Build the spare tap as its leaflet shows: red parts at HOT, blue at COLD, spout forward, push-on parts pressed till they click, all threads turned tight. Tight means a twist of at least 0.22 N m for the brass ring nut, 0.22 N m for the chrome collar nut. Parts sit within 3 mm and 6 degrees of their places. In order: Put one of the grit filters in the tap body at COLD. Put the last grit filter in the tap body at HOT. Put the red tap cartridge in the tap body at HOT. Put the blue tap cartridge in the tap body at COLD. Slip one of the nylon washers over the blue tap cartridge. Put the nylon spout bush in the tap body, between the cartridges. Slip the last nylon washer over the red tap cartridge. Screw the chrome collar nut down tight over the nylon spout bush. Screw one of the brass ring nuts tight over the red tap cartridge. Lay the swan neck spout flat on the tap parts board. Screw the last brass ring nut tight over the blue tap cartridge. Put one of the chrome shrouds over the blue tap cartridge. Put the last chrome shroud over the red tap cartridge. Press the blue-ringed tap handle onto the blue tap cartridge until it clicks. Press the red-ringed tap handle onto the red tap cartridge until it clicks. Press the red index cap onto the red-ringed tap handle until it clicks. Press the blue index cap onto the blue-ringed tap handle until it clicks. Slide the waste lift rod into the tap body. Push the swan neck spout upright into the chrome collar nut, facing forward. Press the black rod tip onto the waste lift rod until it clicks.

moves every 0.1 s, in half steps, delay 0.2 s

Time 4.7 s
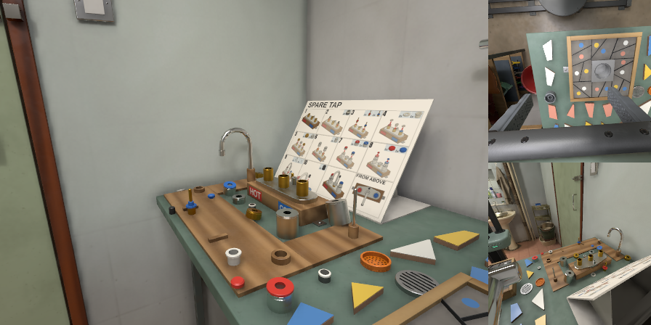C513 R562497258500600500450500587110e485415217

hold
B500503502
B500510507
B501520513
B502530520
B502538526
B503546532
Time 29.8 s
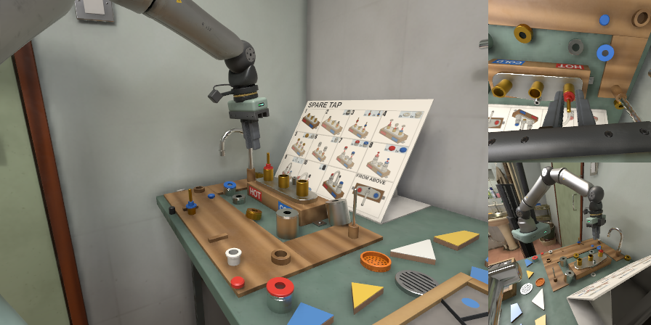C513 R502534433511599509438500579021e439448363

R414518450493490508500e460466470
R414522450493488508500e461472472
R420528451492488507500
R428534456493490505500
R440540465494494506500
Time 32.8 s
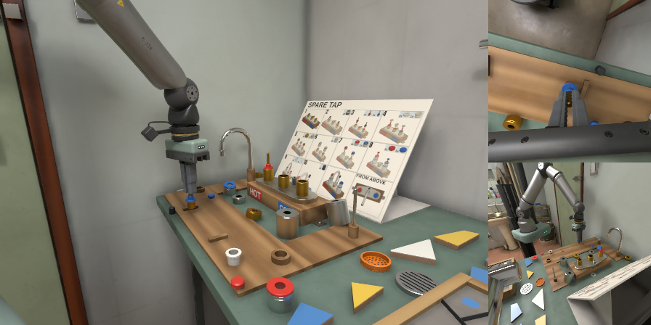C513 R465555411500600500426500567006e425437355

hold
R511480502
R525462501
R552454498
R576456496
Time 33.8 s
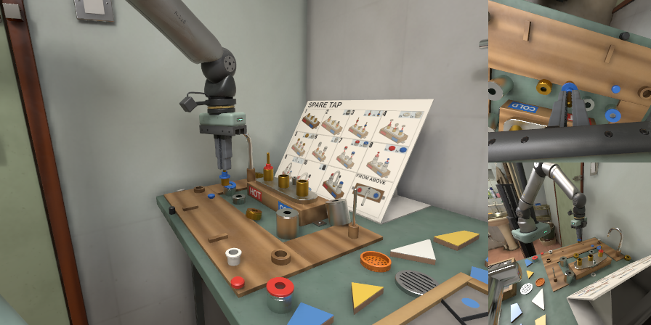C513 R492540410500600500426500567006e437437353

R600486496
R600490496
R599492497
R592498498
R579506495
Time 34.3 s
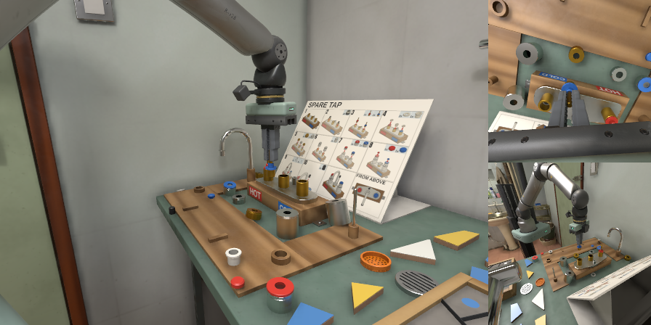C513 R520536408500600500426500567006e453445356

R555512497
R531514499
R512508500
R503502499
hold
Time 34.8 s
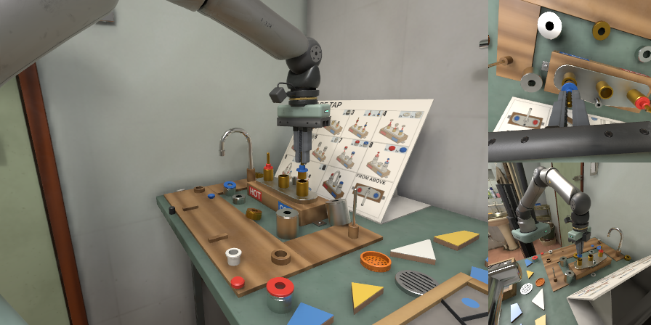C513 R533539408500600500426500567006e462452358

hold
R500506500
R500512500
R499516502
R497514501
R500516500
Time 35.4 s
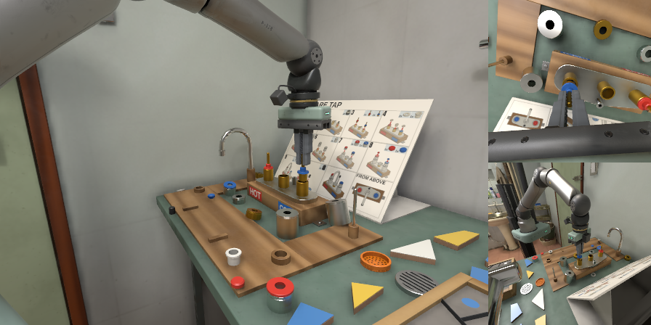C513 R533540408500600500426500567006e463453358

R500514500
R500512500
R500510500
R500506500e494506506
R500502500
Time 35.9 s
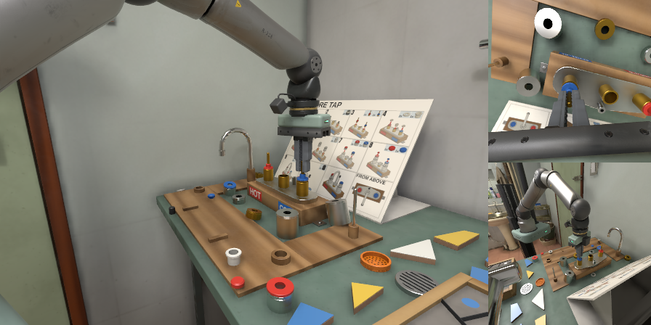C513 R533544408500600500426500567006e463454359

hold
hold
R500500500500500500510
hold
hold
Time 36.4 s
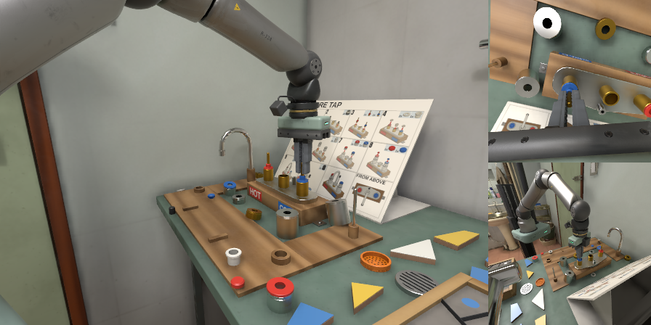C513 R533545408500600500426500567012e463455360

hold
R500480500
R506458501500502500500
R528454512501504498500
R554470522499508497500
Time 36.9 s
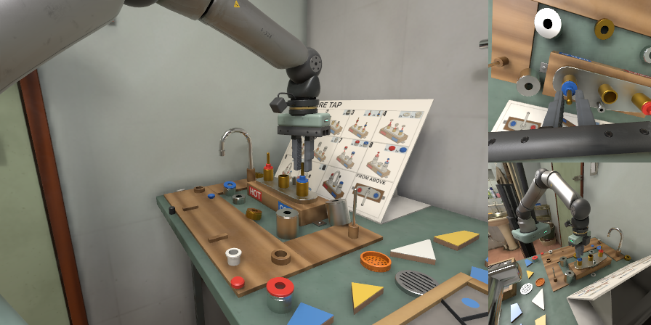C513 R533540408500600500426500567016e462453359

R572506531498512499500
R580540533499514497525
R571564530499514497500
R551570523501514498500
R530558513501510498500
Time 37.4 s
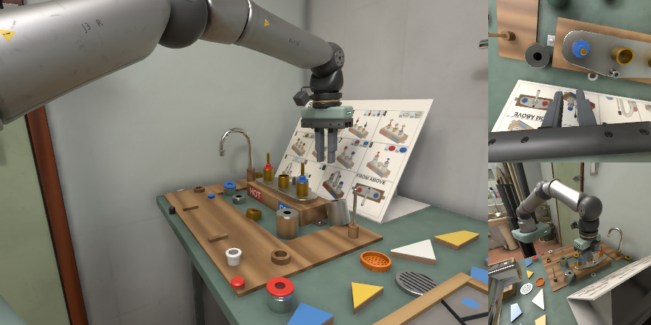C513 R550542415502600499433503574034e475469361

R513538505
R503516502501500498500
R502506501
hold
hold
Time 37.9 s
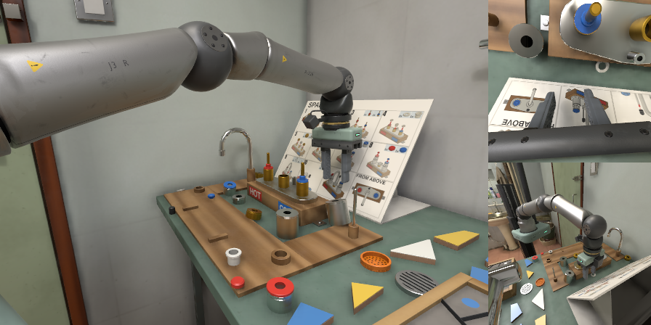C513 R555553417503600499437503578041e483485362

R479498513500506500500
R453502528501512503500
R436528539502516504500
R438558538502520504500
R457558526501516503500
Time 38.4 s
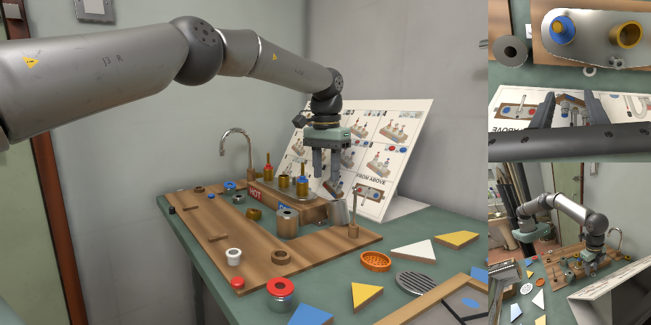C513 R548554422502600499442502582041e480482364

R482542510499508502500
R495522501
hold
hold
R500500500
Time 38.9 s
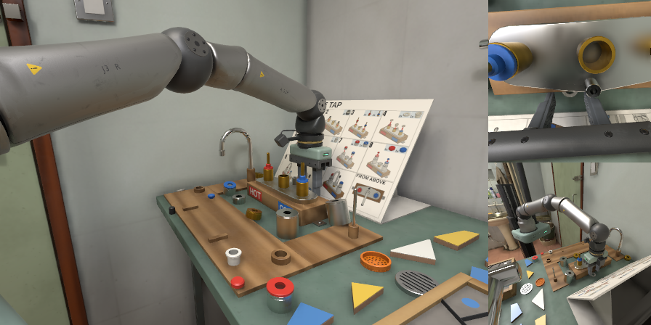C513 R541565426500600499450501587041e475485368

R500504500
R500514500
R500526500
R500526500
R500520500
R500510500
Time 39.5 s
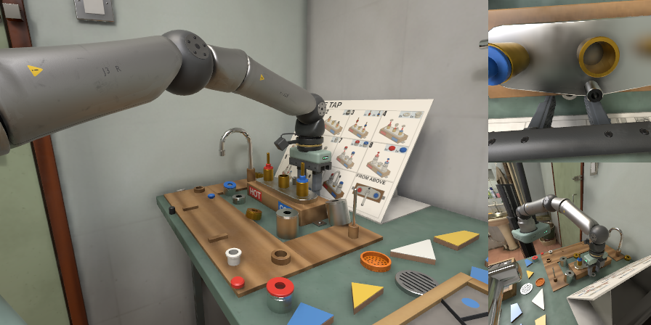C513 R541569426500600499450501587041e475487369

R500504500
hold
R500500500500500500475
hold
hold
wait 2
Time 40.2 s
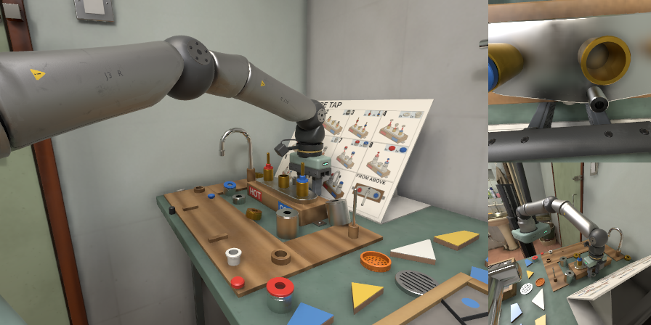C513 R541571426500600499450501587041e475488369

hold
R500498500
R500488500
R500476500
R500474500
R500480500
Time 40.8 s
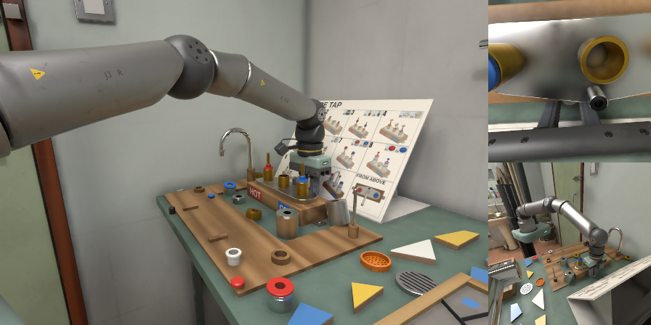C513 R541569426500600500450500587025e475486368

R500490500
hold
hold
R509478496
R518454490
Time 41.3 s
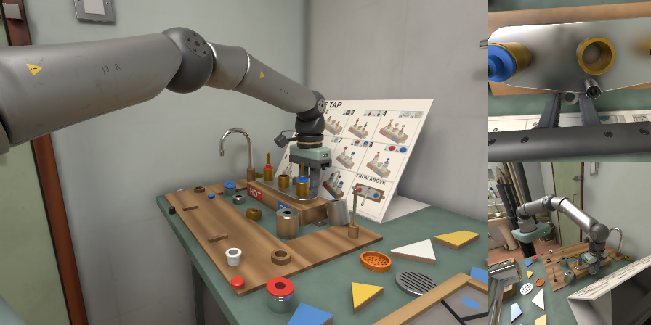C513 R541566426500600499450501587025e475485368

R521428475e503466488
R517414466
R491412460
R464422454
R452434451
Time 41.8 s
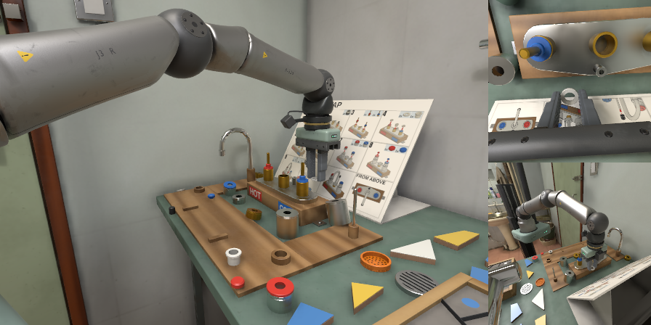C513 R545551421500600500450500587025e475477365

R455454450
R464480463499500502500
R476500477
R491508488
hold
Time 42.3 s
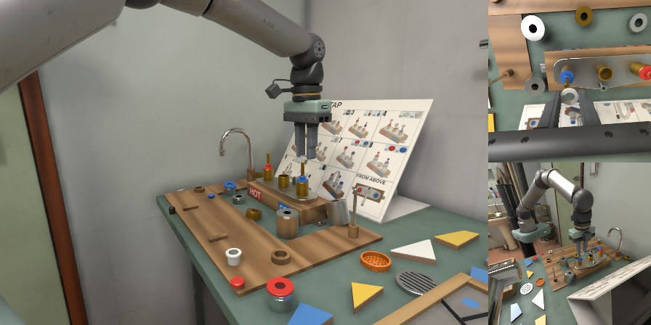C513 R534536409500600500450500587025e462454359

hold
hold
R500510500
R500520500
R499532502
R500538500
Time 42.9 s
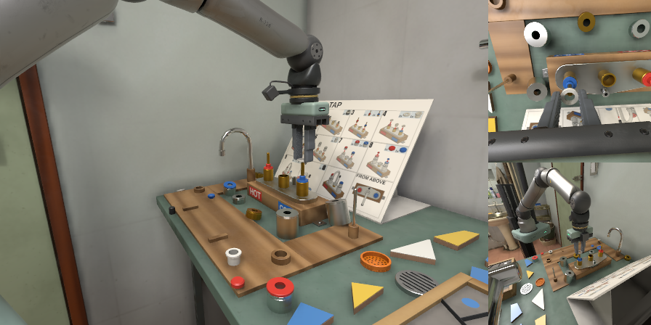C513 R533539408500600500450500587025e461453359

R500532500
R500520500
R500514500
R500514500
R500512500
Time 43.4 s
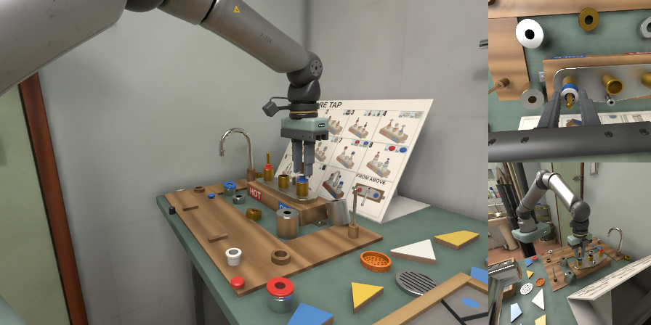C513 R532546408500600500450500587025e462456361

R500510500
hold
hold
R500500500500500500511
hold
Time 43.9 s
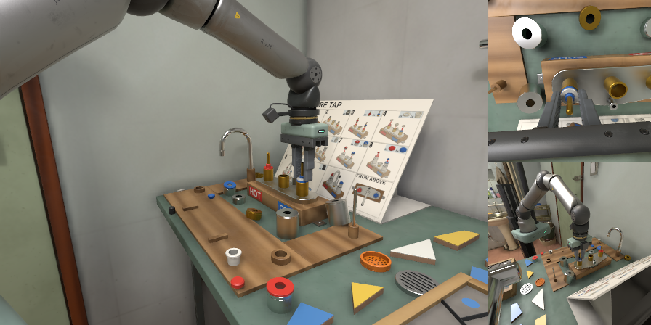C513 R532549408500600500450500587025e463457361

hold
hold
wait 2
R500480500
R499458497e487484495
R493438489
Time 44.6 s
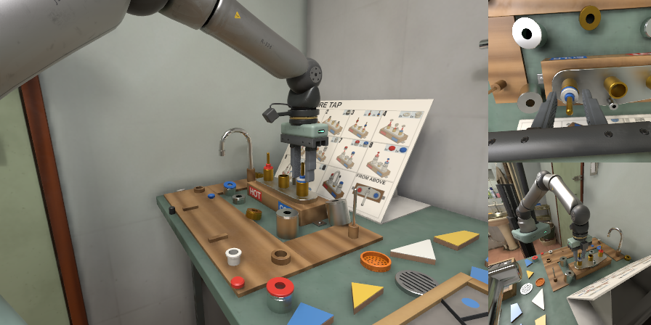C513 R532547408500600500450500587036e463456361

R479434476
R460450449
R441474426500500500505
R433490417
R432498414
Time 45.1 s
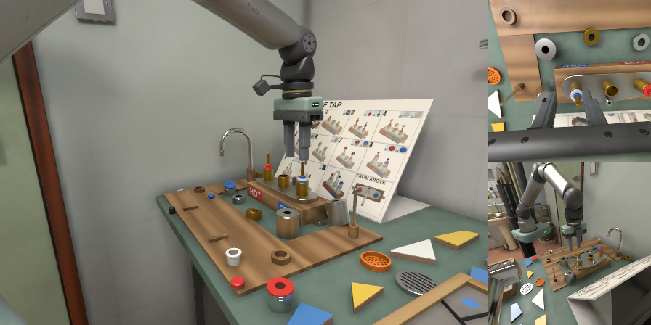C513 R526534399500600500450500587036e456446355

R432506414
R434514415
R435522418e462462450
R437532422
R441548426
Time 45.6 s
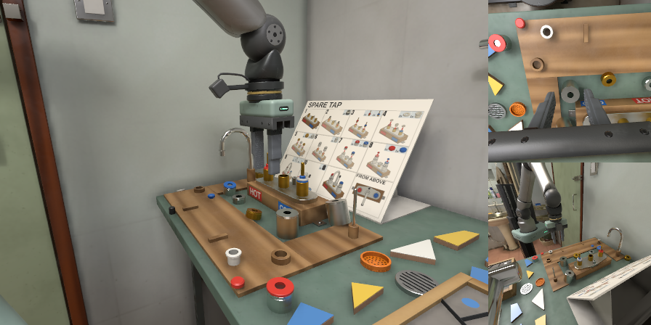C513 R507535376500600500450500587041e443428339

R449562433
R461574452
R476580470
R488564484
R495540493
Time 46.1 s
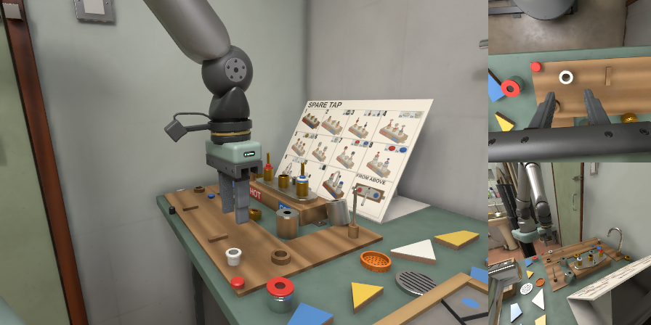C513 R493554358500600500450500587041e441425334

R498518499
hold
hold
hold
R501514498
R504526498
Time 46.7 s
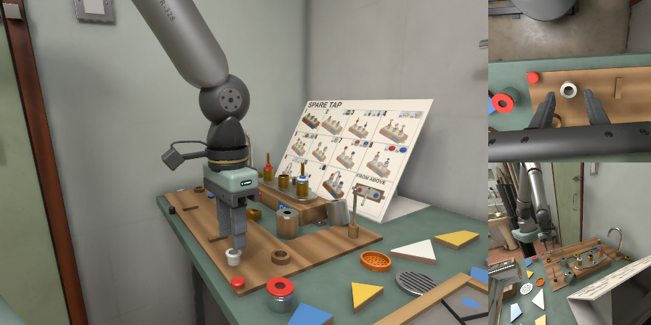C513 R492560357500600500450500587041e444427337

R503526499
R500520500
R500510500
hold
R500500500
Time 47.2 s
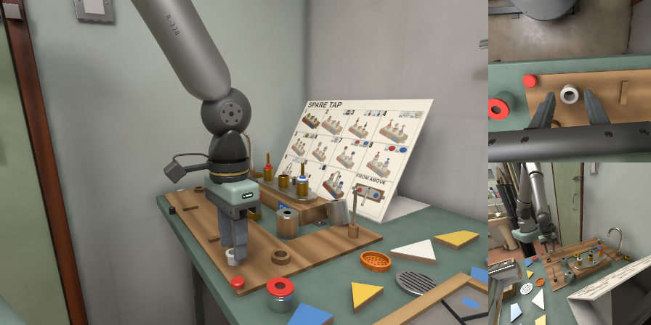C513 R493565357500600500450500587041e447430340

R500500500500500500475
hold
hold
hold
R500494500
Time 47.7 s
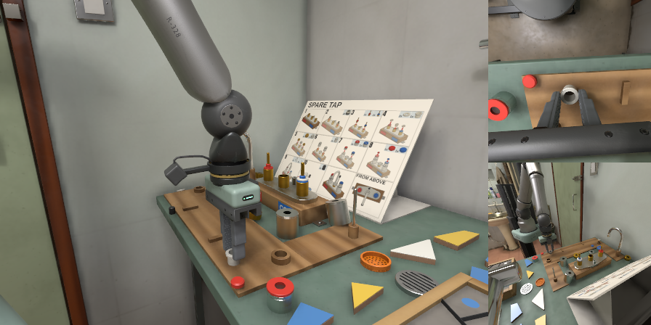C513 R493565357500600500450500587025e447430340

R500482500
R500474500
R500476500
R500486500
R500494500
R500498500
